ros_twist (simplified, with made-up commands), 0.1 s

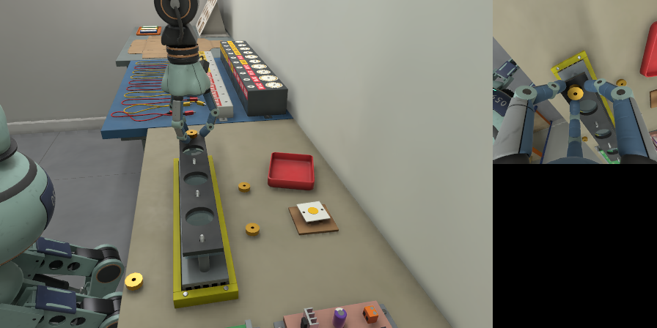R 343 -129 103, 1 -1 -100, 26 -97 1, 34, tips 0 -25 146, 22 13 146, -22 12 147. Base. Camera 142 -744 414, 41 75 -52, 88 -47 1

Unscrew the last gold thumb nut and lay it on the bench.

twist: {linear: {x: -0.004, y: -0.002, z: -0.003}, angular: {x: 0.04, y: 0.03, z: -2.02}}
gripper: {position: 0.034}
thumb: {thumb_x: 0.000, thumb_y: 0.000, thumb_z: 0.000}
index: {index_x: 0.000, index_y: 0.000, index_z: 0.000}
middle: {middle_x: 0.000, middle_y: 0.000, middle_z: 0.000}
cmd_vel: {linear: {x: 0.000, y: 0.000}, angular: {z: 0.00}}
